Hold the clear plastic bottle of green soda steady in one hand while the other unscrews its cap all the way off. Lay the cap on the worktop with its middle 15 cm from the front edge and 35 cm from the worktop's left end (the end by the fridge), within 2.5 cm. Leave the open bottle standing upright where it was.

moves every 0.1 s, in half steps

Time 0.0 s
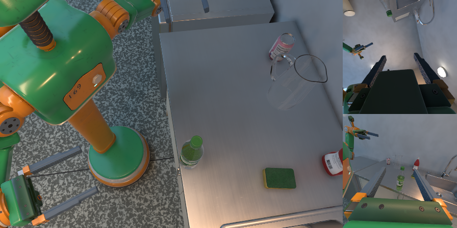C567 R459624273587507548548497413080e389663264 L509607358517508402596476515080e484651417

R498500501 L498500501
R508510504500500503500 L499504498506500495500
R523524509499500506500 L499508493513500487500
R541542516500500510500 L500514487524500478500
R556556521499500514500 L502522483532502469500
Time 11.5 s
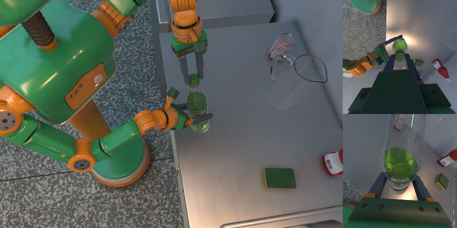C567 R529686334576553539560467428059e438668290 L516649340519594473587497549030e499603406

L494500502480392529500
L495500504480392529500
L495500504480394529500
L494500502480394529500e499492496
L494498502481392531500
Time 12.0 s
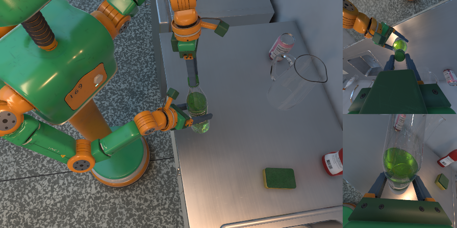C567 R529686334576552539560467428059e438668290 L517649341519594473508526596030e498602406

L494498502481392531500
L494500502480392529500
L493498501481394528500
L494496502481394531500e495488494
L494496502480394529500
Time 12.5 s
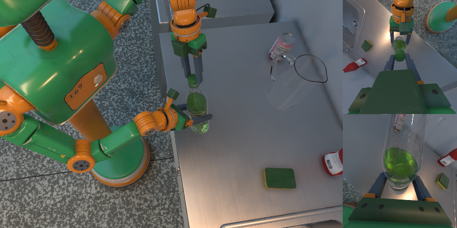C567 R529686333575553539560468427059e438668290 L516649341519595474421531553030e496599406

L496496501480398529500
L494496499481414524500
L492496499487434519500e469460494
L494496499490458510500e460452492
L497496500495482504500
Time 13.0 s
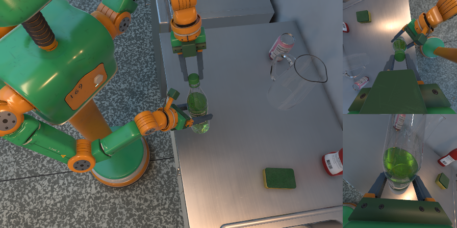C567 R529686333575553539560468427059e438668290 L516648341519595474402518494030e490591405

hold
L497498500
hold
L494490502
L491482505
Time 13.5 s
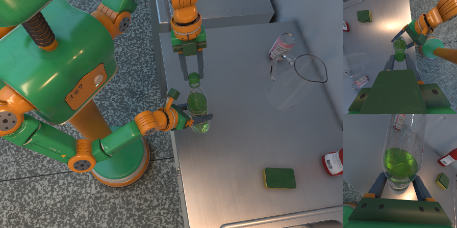C567 R529686333575553539560468427059e439668290 L516647341519595474402518494030e489591405

L503478513501498502500
R496496498 L522484521503496503500
R495498484504504502500 L544510526505494506500
R492500465508508504500 L562540529509492508500
R489500442513514507500 L565566527511490507500
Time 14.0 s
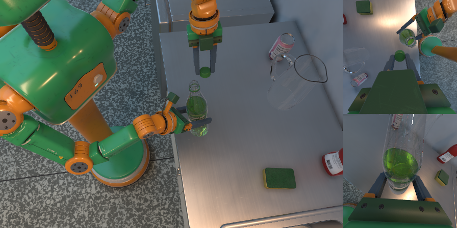C567 R528686329576553538558472424059e437669288 L527650347514597479401512490030e492593405

R485500422516520510500 L556582524509490505500
R482502411520522512500e474508475 L541592518508492504500
R481504407522524511500 L531598516508492504500
R482506411522524511500 L523600515508492504500
R483508419519522510500 L517600515507494502500
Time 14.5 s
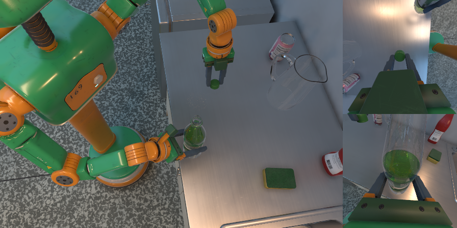C567 R525688306577554533544492410059e430671281 L536675351509599487402507484030e501598399

R484512433515518509500 L512604511504494502500
R488514453509514505500 L506604508503496500500e535540474
R491514474 L502604509503496500500
R494514489503504500500 L498596507
L495576504
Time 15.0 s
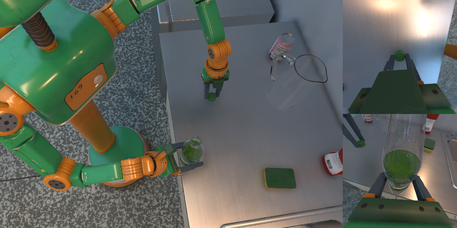C567 R523692298578554530536500407059e426671278 L538701353508599490402505481030e509607392

R496502498 L494558502500500500500
L496538501e513516474
L496526501e508508475
L494514499e504504486
hold
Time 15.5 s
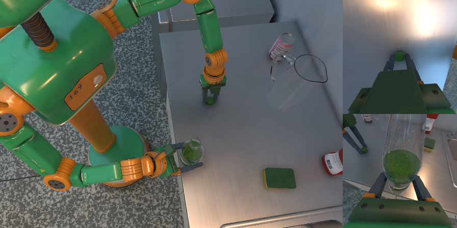C567 R523692298578554530536500407059e426671278 L538708354508599490402506481030e511611387

L494504499500500500500
hold
R497498500
L497500500
hold
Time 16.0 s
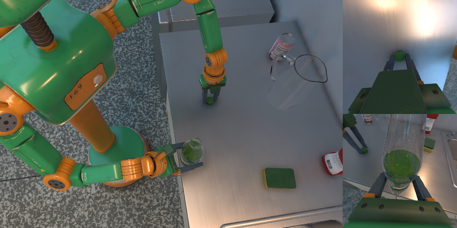C567 R523692298578554530536500407059e426671278 L538708354508599490402506481030e511611387

hold
hold
hold
hold
hold
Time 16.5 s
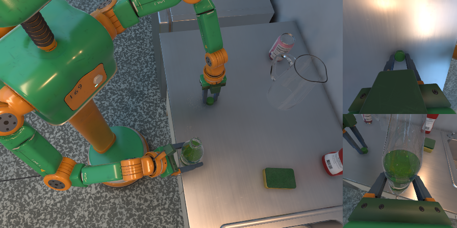C567 R523692298578554530536500407059e426671278 L538708354508599490402506481030e511611387

hold
hold
R497500500500500500521 L497500500500500500521
L496502501
R496500501 L494502499
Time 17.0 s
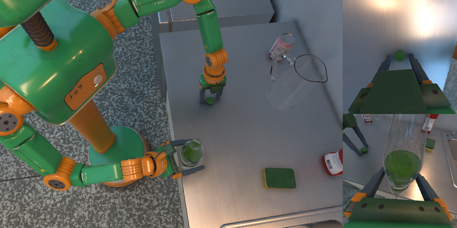C567 R523692298578554530536500407080e426671278 L538709354507599490402505481051e511611387

hold
hold
R496498498
R490494498 L497488500
R479486494 L496468501499502498500
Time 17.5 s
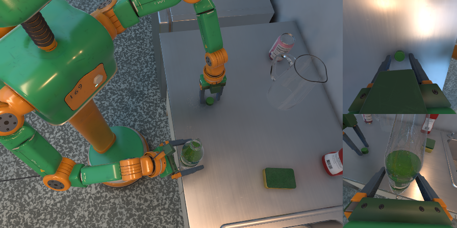C567 R522691297578555530536500407080e425671278 L538707354508599490402505481051e511611387

R464476488 L495444504497506493500
R448464480 L494422508490512485500
R440456477500498500500 L489416509485518479500
R435448478 L488428510484522474500
R438446478 L489446512484524471500
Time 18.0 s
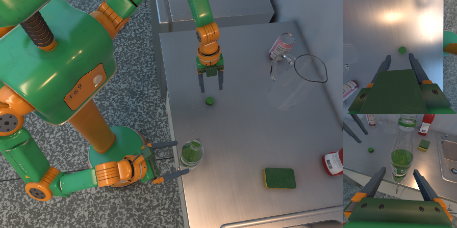C567 R508680292578554530536500407080e416671272 L536689355522595476402521493051e501602402

R445448480 L492460509486524470500
R455454483 L492472506489522473500
R466462487 L492480506491516479500
R477476491 L493488503494510487500
R489488496
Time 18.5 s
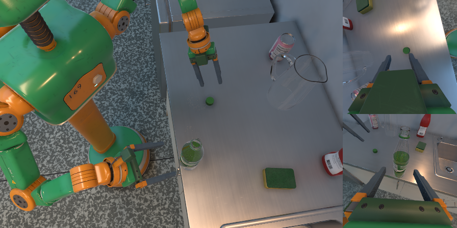C567 R499671289578554530536500407080e410667266 L535683357534586463408538505051e491599411

hold
hold
hold
hold
hold
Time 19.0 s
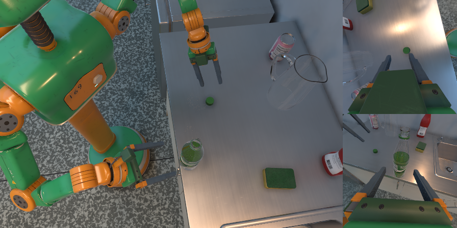C567 R499671289578554531536500407080e410667265 L535683357534587463408538505051e491599411

hold
hold
hold
hold
hold
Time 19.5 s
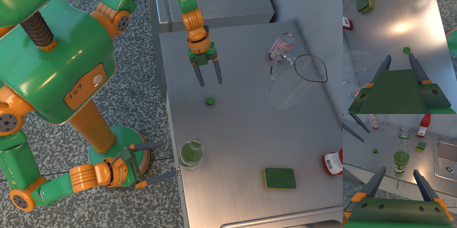C567 R499671289578554531536500407080e410667265 L535683357534587463408538505051e491599411

hold
hold
hold
hold
hold
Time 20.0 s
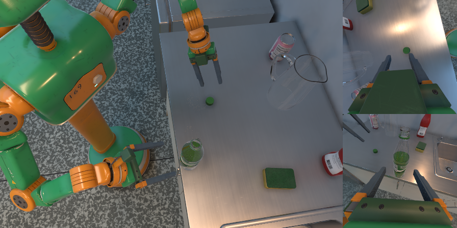C567 R499671289578554531536500407080e410667265 L535683357534587463408538505051e491599411

hold
hold
hold
hold
hold
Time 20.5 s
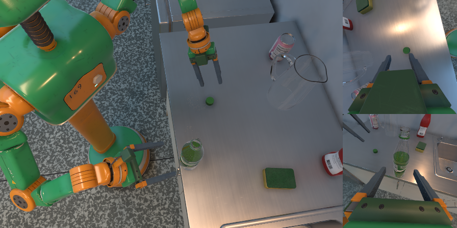C567 R499671289578554531536500407080e410667265 L535683357534587463408538505051e491599411

done
